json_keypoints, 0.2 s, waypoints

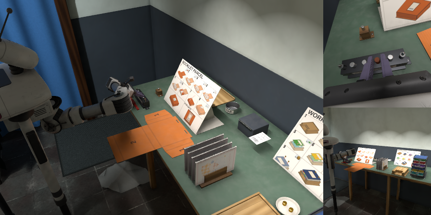R 818 105 861, 76 -16 -62, -20 -98 0, 19. Base. Camera 67 -1218 1808, 46 68 -57, 80 -60 -6
{"arm": {"points": [726.8, 124.0, 935.8, 822.4, 123.7, 860.7, 814.5, 85.6, 860.9]}, "base": [0.0, 0.0, 0.000]}

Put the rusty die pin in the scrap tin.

{"arm": {"points": [726.8, 123.8, 935.9, 820.5, 114.4, 860.8, 816.4, 94.6, 860.9]}}
